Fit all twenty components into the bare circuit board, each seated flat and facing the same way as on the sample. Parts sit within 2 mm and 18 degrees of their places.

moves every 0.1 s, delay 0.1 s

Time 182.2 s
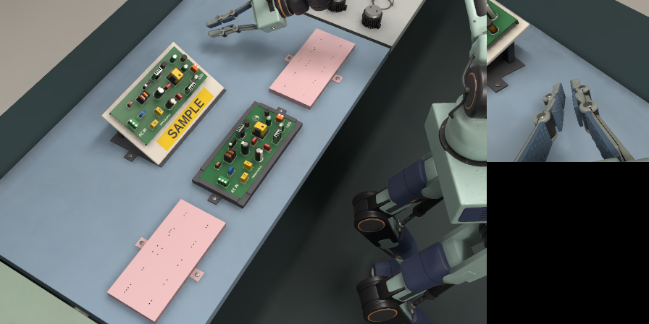C554 R483774555411545505480451585013e623703545

R492500485 B492485500
R493500485 B492485500
R494500486e495501500 B492486500
R493500485 B493486500
R493500485 B493486500
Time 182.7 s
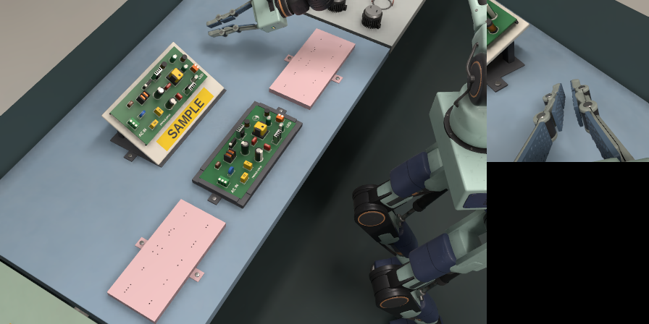C554 R483774555411545505480451585013e623702553

R493500485 B493486500
R494500488 B493487500
R493500487 B493487500
R493500486 B493487500
R495500488 B493488500
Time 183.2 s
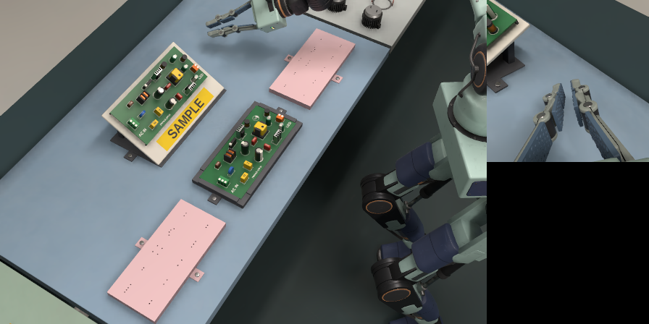C554 R482774555411545505480451585013e622701559

R494500488 B494488500
R494500488 B494488500
R494500488 B494488500
R495500488 B494489500
R495500489 B495490500
